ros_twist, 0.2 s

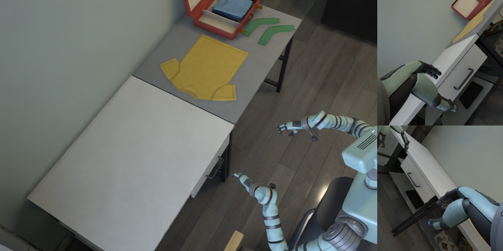R 498 -184 234, 24 10 -97, 91 33 26, 36, tips 13 15 105, 17 63 105, 3 63 105. L 580 138 180, 43 -9 -90, -87 21 -44, 71, tips 13 3 104, 18 -81 105, 4 -81 106. Base. Camera 308 843 1955, 32 -41 -86, -85 -53 -6

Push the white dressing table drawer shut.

right_twist: {linear: {x: 0.000, y: 0.002, z: 0.000}, angular: {x: 0.00, y: 0.00, z: 0.00}}
right_gripper: {position: 0.036}
right_thumb: {thumb_x: 0.000, thumb_y: 0.000, thumb_z: 0.000}
right_index: {index_x: 0.000, index_y: 0.000, index_z: 0.000}
right_middle: {middle_x: 0.000, middle_y: 0.000, middle_z: 0.000}
left_twist: {linear: {x: -0.143, y: 0.066, z: 0.114}, angular: {x: 0.09, y: 0.44, z: -0.28}}
left_gripper: {position: 0.071}
left_thumb: {thumb_x: 0.000, thumb_y: 0.000, thumb_z: 0.000}
left_index: {index_x: 0.000, index_y: 0.000, index_z: 0.000}
left_middle: {middle_x: 0.000, middle_y: 0.000, middle_z: 0.000}
cmd_vel: {linear: {x: 0.000, y: 0.000}, angular: {z: 0.00}}
